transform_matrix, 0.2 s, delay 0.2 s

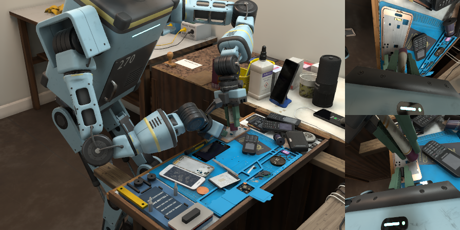R 452 40 784, 21 77 -60, 96 -27 0, 11. L 483 66 817, 30 -24 -93, 90 -24 35, 22. Base. Camera 945 -1145 1535, -45 76 -47, 86 51 0
right matrix: 0.162 0.963 0.214 0.452 0.581 -0.269 0.768 0.040 0.797 0.000 -0.603 0.784; gripper: 0.011
left matrix: 0.310 0.904 0.296 0.483 0.940 -0.244 -0.238 0.066 -0.143 0.352 -0.925 0.817; gripper: 0.022
base: 0.000 0.000 0.000

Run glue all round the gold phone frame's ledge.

right matrix: 0.165 0.964 0.211 0.452 0.587 -0.268 0.764 0.040 0.793 -0.002 -0.609 0.781; gripper: 0.008
left matrix: 0.310 0.905 0.290 0.481 0.940 -0.246 -0.238 0.059 -0.144 0.346 -0.927 0.815; gripper: 0.020
